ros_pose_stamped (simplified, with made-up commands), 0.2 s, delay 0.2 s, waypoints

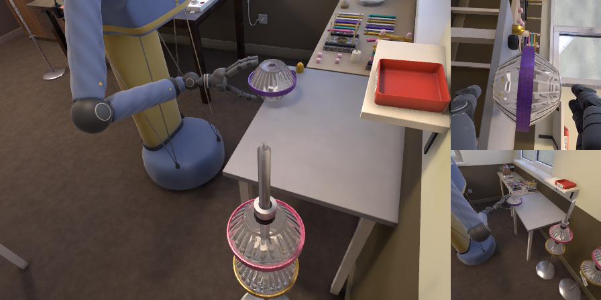R 575 -30 814, 88 47 -5, 4 3 100, 152, tips 0 -92 177, 15 91 178, -15 91 178. Base. Camera 1082 -972 1500, -42 56 -71, 85 51 -10
pose: {position: {x: 0.5753, y: -0.0304, z: 0.8136}, orientation: {x: 0.373, y: 0.621, z: 0.589, w: 0.356}}
gripper: {position: 0.1523}
thumb: {thumb_x: 0.0000, thumb_y: -0.0917, thumb_z: 0.1765}
index: {index_x: 0.0152, index_y: 0.0905, index_z: 0.1779}
middle: {middle_x: -0.0152, middle_y: 0.0908, middle_z: 0.1780}
base: {forward: 0.0000, left: 0.0000, turn_left: 0.000}

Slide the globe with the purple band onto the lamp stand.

pose: {position: {x: 0.5990, y: -0.0182, z: 0.8125}, orientation: {x: 0.371, y: 0.624, z: 0.587, w: 0.357}}
gripper: {position: 0.1519}
thumb: {thumb_x: 0.0000, thumb_y: -0.0925, thumb_z: 0.1768}
index: {index_x: 0.0152, index_y: 0.0908, index_z: 0.1778}
middle: {middle_x: -0.0152, middle_y: 0.0906, middle_z: 0.1776}
